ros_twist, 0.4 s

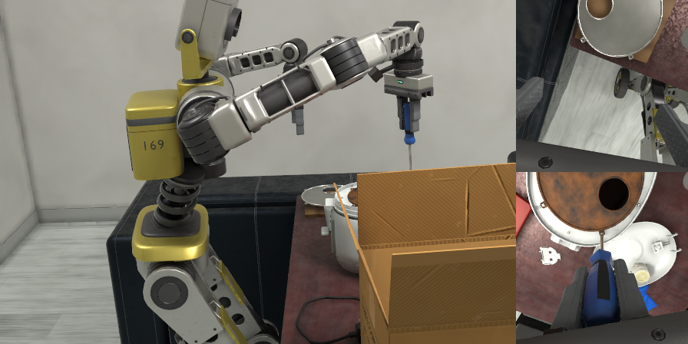R 510 17 324, 2 -2 -100, -51 86 -2, 24. L 287 391 241, 0 0 -100, 0 -100 0, 110. Base. Camera 97 -1621 817, 3 94 -33, 100 -6 -7

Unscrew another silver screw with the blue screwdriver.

right_twist: {linear: {x: -0.004, y: -0.006, z: 0.000}, angular: {x: -0.01, y: -0.01, z: 2.01}}
right_gripper: {position: 0.000}
left_twist: {linear: {x: 0.000, y: 0.000, z: 0.000}, angular: {x: 0.00, y: 0.00, z: 0.00}}
left_gripper: {position: 0.110}
cmd_vel: {linear: {x: 0.000, y: 0.000}, angular: {z: 0.000}}
